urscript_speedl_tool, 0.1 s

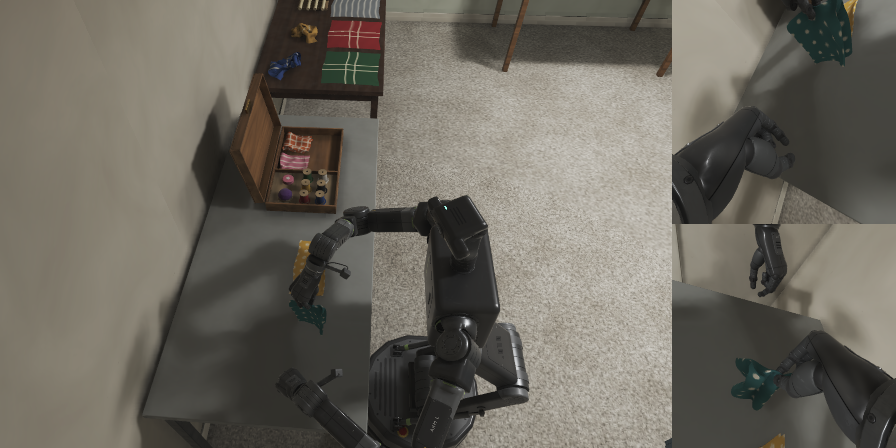R -111 1344 732, 0 100 0, -62 0 -78, 0, tips 15 37 125, 17 50 125, 6 45 63, -10 43 56, -22 42 51. L -138 1405 483, 0 100 0, 62 0 -79, 5, tips 15 -32 124, 16 -61 125, 7 -44 74, -9 -41 66, -21 -39 60. Base. Camera 2336, -1 78 62, 100 2 0

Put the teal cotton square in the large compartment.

speedl(in_tool([0.006, 0.009, -0.002, 0.00, 0.00, 0.00]), a=5) # right
rq_move(255) # right
set_thumb([0.000, 0.000, 0.000]) # right
set_index([0.000, 0.000, 0.000]) # right
set_middle([0.000, 0.000, 0.000]) # right
set_ring([0.000, 0.000, 0.000]) # right
set_little([0.000, 0.000, 0.000]) # right
speedl(in_tool([-0.006, 0.007, 0.003, 0.00, 0.00, 0.00]), a=5) # left
rq_move(240) # left
set_thumb([0.000, 0.000, 0.000]) # left
set_index([0.000, 0.000, 0.000]) # left
set_middle([0.000, 0.000, 0.000]) # left
set_ring([0.000, 0.000, 0.000]) # left
set_little([0.000, 0.000, 0.000]) # left
set_base([-0.001, -0.033, 0.00])
